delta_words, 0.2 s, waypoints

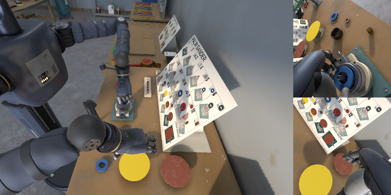R -16 460 220, 0 100 0, 90 0 44, 96, tips 15 -12 123, 21 106 124, 4 106 125, -13 107 122, -28 104 102. L -89 586 563, 13 98 13, 2 -13 99, 30, tips 16 -16 108, 16 -77 108, 6 -45 62, -10 -43 56, -22 -42 51. Base. Camera 656, 4 70 71, 100 -6 0

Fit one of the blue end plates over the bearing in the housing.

R right 0t500500500 L down 2 close 15t500495499i501504499m500501500r500500500l501500500 B500500500
